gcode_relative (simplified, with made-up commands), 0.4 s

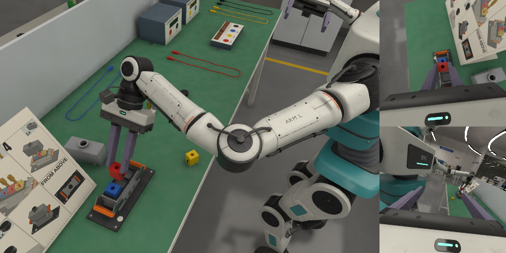R 341 -147 308, -33 94 -7, 93 33 14, 128. L 427 656 140, -14 48 -86, 96 28 0, 33. Base. Camera 4 877 753, 45 -54 -71, -74 -67 4

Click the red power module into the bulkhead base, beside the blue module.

T2 G91 G1 X-1.7 Y2.2 Z-18.4 A-0.1 B0.1 C2.5 S22.2
